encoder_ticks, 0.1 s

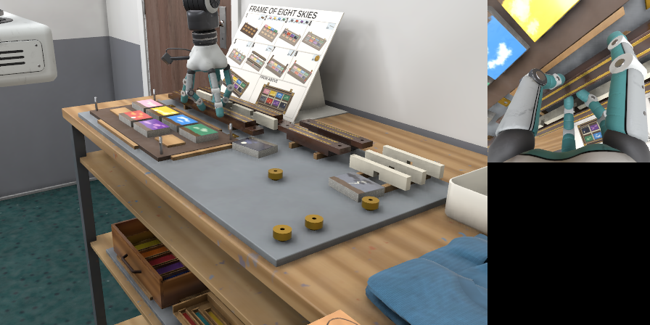R joints -24 51 91 -3 35 26, 610 238 51, 7 0 -100, 100 0 7, 29, tips 0 -24 146, 89 -29 145, 12 18 146, -13 18 146, -100 -33 140. Torso joints 776. Base. Camera -13 -855 369, 51 78 -36, 83 -55 0
1774,2627,3079,2014,2443,2349,29,0,-24,146,89,-29,145,12,18,146,-13,18,146,-100,-33,140,776,0,0,2048

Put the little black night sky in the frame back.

1775,2626,3079,2014,2443,2348,30,0,-24,146,89,-29,145,12,19,146,-13,19,146,-100,-32,141,776,0,0,2048
